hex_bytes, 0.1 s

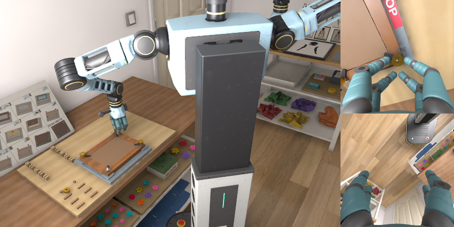R 462 479 1301, 0 100 0, -99 0 -14, 112, tips 19 -66 131, 19 66 131, -19 66 131, -19 -66 131. L -276 829 1142, 0 100 0, -51 0 86, 26, tips 19 21 131, 19 -22 131, -19 -8 131, -19 11 131. Base. Camera 904, -2 55 83, 100 4 0

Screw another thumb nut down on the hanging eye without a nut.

8008008008008008000008008008008008008008008008008008008008068327FC7FF800585AAD8007E780080081D800800800800800800800800800800
